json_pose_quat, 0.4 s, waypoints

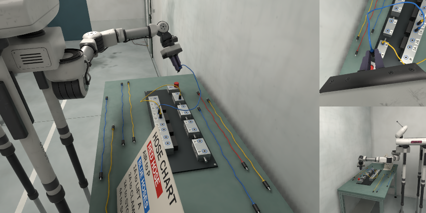R 738 300 196, 28 -51 -81, -88 -47 -2, 12. Base. Camera 401 -722 648, 18 82 -55, 97 -23 -2
{"arm": {"position": [0.738, 0.300, 0.196], "rotation": [0.150, 0.815, -0.493, 0.265], "gripper": 0.012}, "base": [0.000, 0.000, 0.000]}

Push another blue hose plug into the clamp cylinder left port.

{"arm": {"position": [0.727, 0.289, 0.121], "rotation": [0.207, 0.789, -0.373, 0.442], "gripper": 0.000}}
